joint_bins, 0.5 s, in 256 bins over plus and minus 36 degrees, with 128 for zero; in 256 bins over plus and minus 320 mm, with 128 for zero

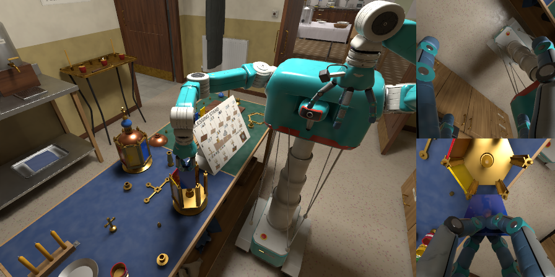R joints 78 54 -65 68 -92 94 129, 571 -340 1085, 1 -2 -100, 17 98 -1, 3, tips 0 -8 123, 8 0 122, 0 8 123, -9 0 122. L joints 114 35 -59 74 -67 115 -17, 414 67 1359, 0 0 -100, 0 -100 0, 126, tips 0 73 123, 73 0 123, 0 -73 123, -73 0 123. Torso joints 542. Base. Camera 1019 20 1645, -69 -41 -60, -51 86 -1

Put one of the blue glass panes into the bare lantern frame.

113 123 124 128 121 110 128 0 128 128 128 128 128 128 128 128 128 128 128 128 128 128 128 128 128 128 128 255 128 128 128 128 128 128 128 128 128 128 128 128 128 128 128 128
